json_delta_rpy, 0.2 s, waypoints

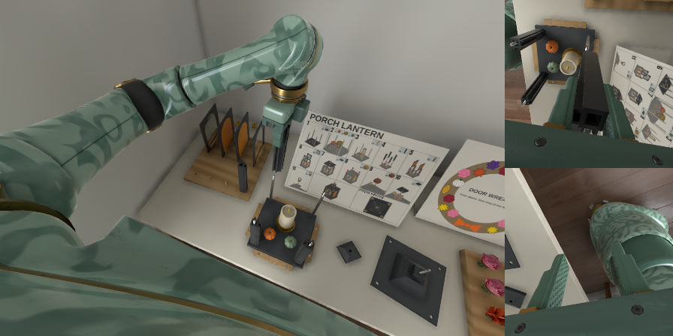R 123 -313 160, 1 -1 -100, -99 12 -1, 48. L 450 110 365, -2 -1 -100, 99 -14 -1, 26. Base. Head 24 55. Camera 92 29 755, 52 23 -82, 40 -92 0

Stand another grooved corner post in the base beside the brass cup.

{"right": {"position": {"x": 0.5, "y": 0.6, "z": 0.1}}, "left": {"position": {"x": -0.8, "y": -32.2, "z": 0.0}, "rotation": {"roll": 0.1, "pitch": -0.4, "yaw": -17.4}, "grip": 0.12}, "base": {"forward": 0.0, "left": -0.6, "turn_left": 0.0}, "head": {"pan": 0.0, "tilt": -0.1}}
